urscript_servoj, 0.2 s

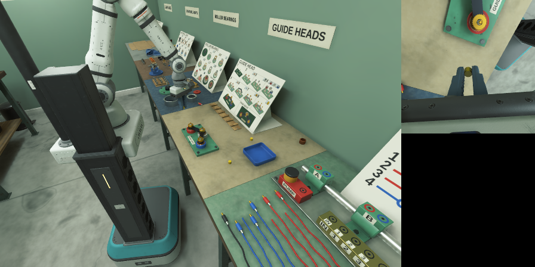R joints 78 16 135 0 29 59, 138 -352 132, 0 0 -100, -69 73 0, 13. Torso joints 568. Base. Camera -805 -400 637, 80 -3 -59, -8 -99 -6
servoj([1.3547, 0.2867, 2.3493, 0.0062, 0.5087, 1.0241])
rq_move(225)
set_torso([0.568])
set_base([0.000, 0.000, 0.0000])

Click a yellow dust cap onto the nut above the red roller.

servoj([1.4919, 0.3257, 2.3050, -0.0071, 0.5187, 0.8833])
rq_move(240)
set_base([0.000, 0.000, 0.0001])
